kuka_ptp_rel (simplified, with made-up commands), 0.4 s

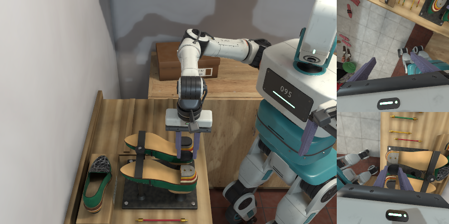R joints 111 8 -95 66 -70 97 2, 508 -19 1065, -1 0 -100, 84 -55 0, 37. L joints -5 133 39 102 -40 104 -144, 323 301 1219, 0 0 -100, 0 -100 0, 128. Torso joints 347. Camera 908 565 1857, -37 -65 -66, -87 49 0

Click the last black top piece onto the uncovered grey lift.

R: PTP_REL {A1 -1.64, A2 -7.40, A3 -0.21, A4 -10.08, A5 -0.89, A6 0.29, A7 -5.14}
R: GRIP(27.7)
